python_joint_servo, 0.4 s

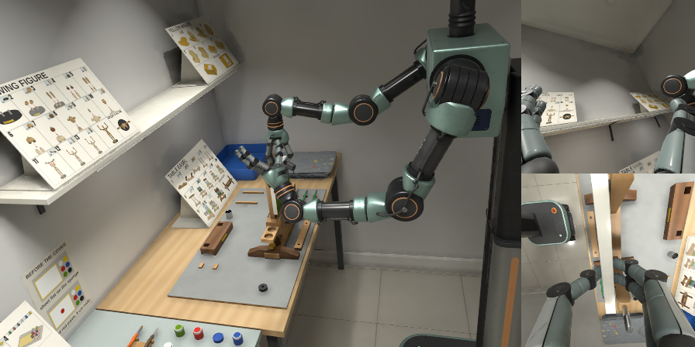R joints 51 -10 53 -5 -103 8, 651 -134 317, 1 2 -100, 100 -3 1, 10, tips 0 -14 146, 12 13 147, -12 13 146. L joints 17 -2 69 151 -63 -68, 628 123 508, 50 -41 76, -36 -90 -24, 126, tips 0 93 134, 12 -92 135, -12 -92 135. Torso joints 931. Base. Camera 187 1285 992, 33 -84 -42, -94 -29 -15
right.servo_j([0.892, -0.182, 0.917, -0.094, -1.802, 0.145])
right.gripper.move(0.010)
right.move_thumb(0.000, -0.014, 0.146)
right.move_index(0.012, 0.013, 0.147)
right.move_middle(-0.012, 0.013, 0.146)
left.servo_j([0.301, -0.042, 1.200, 2.638, -1.101, -1.192])
left.gripper.move(0.126)
left.move_thumb(0.000, 0.093, 0.134)
left.move_index(0.012, -0.092, 0.135)
left.move_middle(-0.012, -0.092, 0.135)
torso.move(0.931)
base.move(0.000, 0.000, 0.000)

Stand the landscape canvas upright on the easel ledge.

right.servo_j([0.849, -0.183, 0.980, -0.093, -1.777, 0.138])
right.gripper.move(0.000)
right.move_thumb(0.000, 0.007, 0.136)
right.move_index(0.012, -0.008, 0.137)
right.move_middle(-0.012, -0.003, 0.139)
left.servo_j([0.303, -0.042, 1.197, 2.639, -1.102, -1.192])
left.move_index(0.012, -0.092, 0.134)
